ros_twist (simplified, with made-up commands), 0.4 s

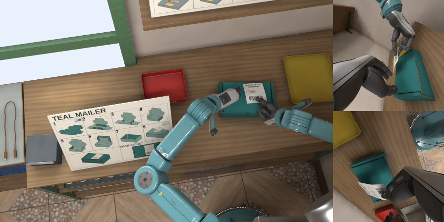R 589 63 942, 80 50 -32, -37 0 -93, 0, tips 15 38 125, 17 49 125, 6 45 66. L 597 178 954, 35 -12 -93, -46 84 -28, 30, tips 15 -25 124, 21 -70 125, 4 -70 125. Base. Camera 144 400 2196, 31 1 -95, 1 -100 0

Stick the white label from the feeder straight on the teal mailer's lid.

right_twist: {linear: {x: 0.002, y: 0.000, z: -0.005}, angular: {x: 0.00, y: 0.01, z: 0.00}}
right_gripper: {position: 0.000}
right_thumb: {thumb_x: 0.000, thumb_y: 0.000, thumb_z: 0.000}
right_index: {index_x: 0.000, index_y: 0.000, index_z: 0.000}
right_middle: {middle_x: 0.000, middle_y: 0.000, middle_z: 0.000}
left_twist: {linear: {x: 0.138, y: 0.052, z: -0.038}, angular: {x: 0.29, y: -0.13, z: -0.10}}
left_gripper: {position: 0.028}
left_thumb: {thumb_x: 0.000, thumb_y: -0.006, thumb_z: -0.002}
left_index: {index_x: 0.000, index_y: 0.000, index_z: 0.000}
left_middle: {middle_x: -0.001, middle_y: 0.003, middle_z: 0.001}
cmd_vel: {linear: {x: 0.000, y: 0.000}, angular: {z: 0.000}}
